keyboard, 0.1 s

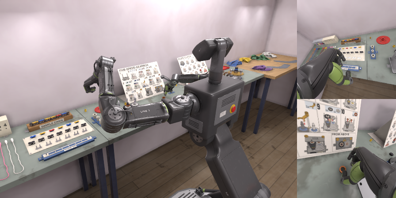R 135 731 1690, -34 94 2, 4 -1 100, 26, tips 16 18 107, 17 75 108, 6 44 74, -10 40 66, -21 39 60. L -285 448 1042, 6 98 18, 94 0 -35, 23, tips 17 -20 107, 16 -73 108, 6 -44 74, -10 -40 66, -22 -39 60. Base. Camera 769, 0 42 91, 100 1 0

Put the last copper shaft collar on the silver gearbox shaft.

R> a1 f6 s2
